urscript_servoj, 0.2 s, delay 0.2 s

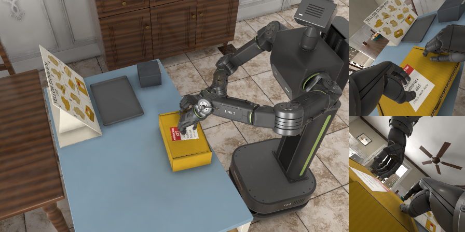R joints 36 22 -56 110 -27 -55 64, 586 2 920, 74 18 -64, 63 15 76, 4, tips 13 29 103, 13 53 105, 6 37 62, -8 34 55, -18 33 50. L joints 113 33 -120 92 93 -46 40, 583 102 938, -15 -3 -99, -93 36 13, 26, tips 13 -20 105, 18 -60 106, 3 -58 105, -10 -58 102, -23 -60 92. Torso joints 650. Base. Camera 865 989 2046, -16 -65 -74, -97 25 -1
servoj([0.6367, 0.3858, -0.9803, 1.9256, -0.4679, -0.9567, 1.1088]) # right
rq_move(244) # right
set_thumb([0.013, 0.029, 0.103]) # right
set_index([0.013, 0.053, 0.105]) # right
set_middle([0.006, 0.037, 0.062]) # right
set_ring([-0.008, 0.034, 0.055]) # right
set_little([-0.018, 0.033, 0.050]) # right
servoj([1.9665, 0.5784, -2.0939, 1.6136, 1.6301, -0.8062, 0.7043]) # left
rq_move(174) # left
set_thumb([0.013, -0.020, 0.105]) # left
set_index([0.018, -0.060, 0.106]) # left
set_middle([0.003, -0.058, 0.105]) # left
set_ring([-0.010, -0.058, 0.102]) # left
set_little([-0.023, -0.060, 0.092]) # left
set_torso([0.650])
set_base([0.000, 0.000, 0.0000])

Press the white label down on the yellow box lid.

servoj([0.6339, 0.3829, -0.9826, 1.9143, -0.4733, -0.9515, 1.1129]) # right
rq_move(191) # right
set_thumb([0.012, 0.012, 0.106]) # right
set_little([-0.017, 0.033, 0.049]) # right
servoj([1.9920, 0.6606, -2.1357, 1.8114, 1.4989, -0.7918, 0.8759]) # left
rq_move(176) # left
set_index([0.017, -0.058, 0.106]) # left
set_middle([0.004, -0.058, 0.106]) # left
set_ring([-0.010, -0.059, 0.102]) # left
set_base([0.000, 0.000, 0.0005])
